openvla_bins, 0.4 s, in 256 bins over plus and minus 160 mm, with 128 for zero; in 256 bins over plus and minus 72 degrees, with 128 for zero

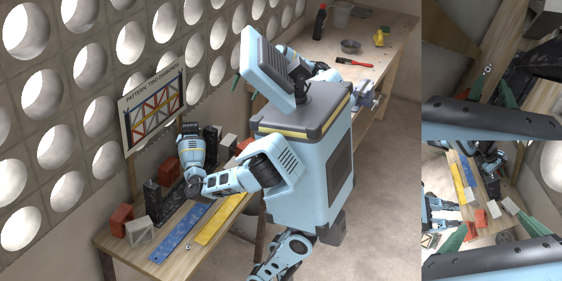R 148 -215 2112, -39 90 17, -74 -42 52, 110. L -101 70 2131, -7 55 83, 95 29 -12, 33. Base. Camera 1453, 1 -78 -62

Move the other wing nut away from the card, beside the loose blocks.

128 128 128 128 128 128 255 122 124 136 126 127 129 76 128 128 128
